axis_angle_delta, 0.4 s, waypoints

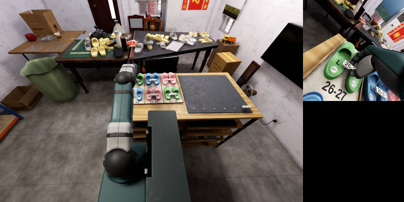R 97 -763 55, 0 -2 -100, 2 -100 2, 15, tips 15 32 124, 21 61 126, 4 62 125. Base. Head -90 50. Camera -60 96 746, 0 -64 -77, -100 0 0

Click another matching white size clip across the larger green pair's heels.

position: 0.0 0.1 0.6; gripper: 1.9; thumb: 0.0 -0.4 0.0; index: 0.0 0.3 0.0; middle: 0.0 0.3 0.0
base: 0.0 0.0 0.0
